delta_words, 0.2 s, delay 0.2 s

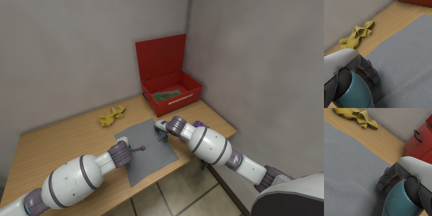R -5 720 464, 0 100 2, -51 -2 86, 74, tips 21 11 153, 30 105 155, 6 105 154. L -210 725 346, -1 100 1, 46 1 -89, 66, tips 21 -14 153, 30 -101 155, 6 -101 154. Base. Head -12 45. Camera 1546, 0 71 71, 100 0 0

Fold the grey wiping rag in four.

R left 1 down 7 away 2 tipaway 0 open 1t500499500i500501500m500500500 L down 1 close 1t500500500i500500500m500500500 B500500500
